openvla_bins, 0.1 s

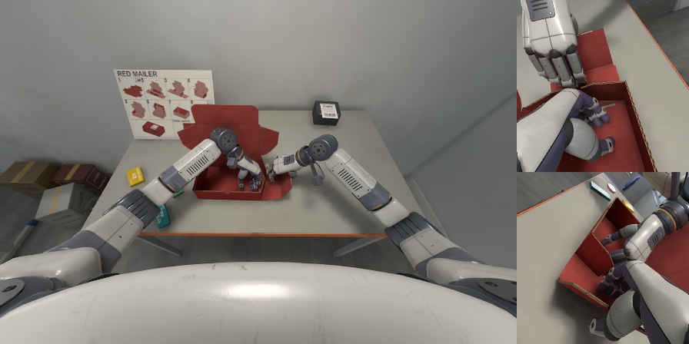R 91 28 686, 0 49 87, -100 -6 3, 44, tips 15 15 124, 21 74 125, 4 75 125, -13 73 121, -27 74 109. L -42 58 686, -17 80 57, -96 0 -29, 24, tips 15 -28 125, 22 -66 125, 4 -67 125, -13 -67 121, -28 -69 109. Base. Head 0 56. Camera 1406, 0 -56 -83

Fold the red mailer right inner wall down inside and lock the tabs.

129 121 118 128 128 128 192 128 119 128 128 138 128 128 138 128 128 138 129 128 137 126 129 126 126 130 129 128 65 128 128 128 128 128 128 128 128 128 128 128 128 128 128 128 128 128 128 128 128
